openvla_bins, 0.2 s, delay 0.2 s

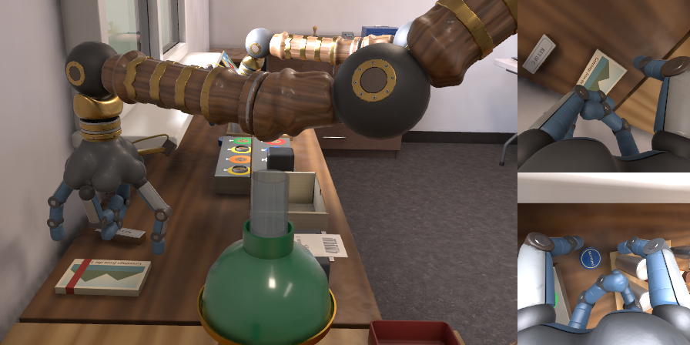R -93 -173 1545, -34 66 67, 76 -22 61, 78, tips 0 -62 179, 47 0 179, 0 35 179, 26 0 113. L -245 112 819, -2 93 36, 98 9 -20, 163, tips 0 80 179, -14 0 153, 0 -102 179, 26 0 113. Base. Camera 494, 2 -93 -37

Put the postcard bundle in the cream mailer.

129 136 131 128 128 128 102 128 128 128 128 128 128 128 128 128 128 128 128 126 135 131 128 128 128 213 128 128 128 128 128 128 128 128 128 128 128 128 128 128 128
